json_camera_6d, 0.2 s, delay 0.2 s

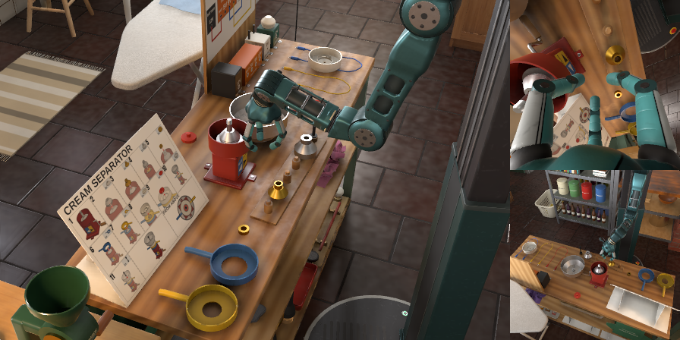R 20 -77 1804, -2 76 65, 20 64 -74, 40, tips 0 -27 152, 25 15 152, -25 15 153. Base. Camera 1290, 1 -76 -65
{"arm": {"position": [0.020, -0.077, 1.804], "rotation": [0.979, -0.120, 0.162, 0.201, 0.644, -0.738], "gripper": 0.040, "thumb": [0.000, -0.027, 0.152], "index": [0.025, 0.015, 0.152], "middle": [-0.025, 0.015, 0.153]}, "base": [0.000, 0.000, 0.000]}

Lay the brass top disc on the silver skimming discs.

{"arm": {"position": [0.064, 0.000, 1.823], "rotation": [0.981, -0.121, 0.150, 0.193, 0.643, -0.741], "gripper": 0.031, "thumb": [0.000, -0.022, 0.151], "index": [0.019, 0.011, 0.151], "middle": [-0.019, 0.011, 0.151]}, "base": [0.000, 0.000, 0.000]}
